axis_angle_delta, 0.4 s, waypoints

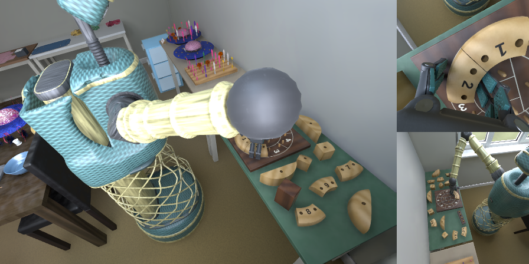R 558 -306 40, 0 0 -100, 67 74 0, 75. Base. Camera 197 -810 803, 14 69 -71, 93 -33 -15

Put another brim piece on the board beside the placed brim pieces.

position: 0.0 0.4 5.3; rotation: -0.58 0.27 -0.77 0.6; gripper: 8.3
base: 0.0 0.0 0.0
